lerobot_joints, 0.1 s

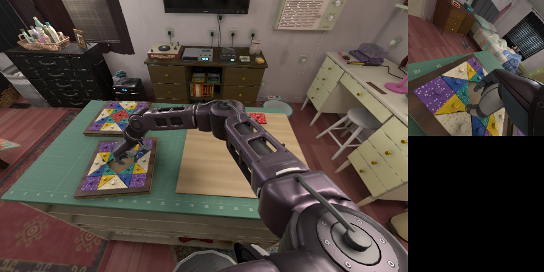R joints 77 19 -93 73 98 -46 -30, 540 59 913, 1 -1 -100, 23 97 0, 18, tips 12 18 104, 13 62 105, 5 36 62, -8 34 55, -18 33 50. Torso joints 701. Base. Head -28 48. Camera 116 -32 1421, 59 -32 -74, -47 -88 0
{"j1.pos": 77.1, "j2.pos": 19.0, "j3.pos": -93.3, "j4.pos": 73.1, "j5.pos": 98.2, "j6.pos": -45.8, "j7.pos": -30.3, "grip.pos": 23, "thumb_x.pos": 12.2, "thumb_y.pos": 18.5, "thumb_z.pos": 104.2, "index_x.pos": 12.7, "index_y.pos": 62.1, "index_z.pos": 105.3, "middle_x.pos": 5.0, "middle_y.pos": 36.4, "middle_z.pos": 62.1, "ring_x.pos": -7.9, "ring_y.pos": 34.3, "ring_z.pos": 55.0, "little_x.pos": -17.6, "little_y.pos": 32.9, "little_z.pos": 49.8, "t1.pos": 700.6, "forward.pos": 0.0, "left.pos": 0.0, "turn_left.pos": 0.0, "pan.pos": -27.9, "tilt.pos": 47.9}

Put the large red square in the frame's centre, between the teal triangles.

{"j1.pos": 79.0, "j2.pos": 25.9, "j3.pos": -94.1, "j4.pos": 78.5, "j5.pos": 94.1, "j6.pos": -44.0, "j7.pos": -20.1, "grip.pos": 21, "thumb_x.pos": 12.1, "thumb_y.pos": 18.8, "thumb_z.pos": 104.2, "index_x.pos": 12.6, "index_y.pos": 60.0, "index_z.pos": 105.5, "middle_x.pos": 5.0, "middle_y.pos": 36.4, "middle_z.pos": 62.2, "ring_x.pos": -7.9, "ring_y.pos": 34.3, "ring_z.pos": 55.0, "little_x.pos": -18.0, "little_y.pos": 33.0, "little_z.pos": 49.2, "t1.pos": 700.5, "forward.pos": 0.0, "left.pos": 0.1, "turn_left.pos": 0.0, "pan.pos": -27.9, "tilt.pos": 47.9}
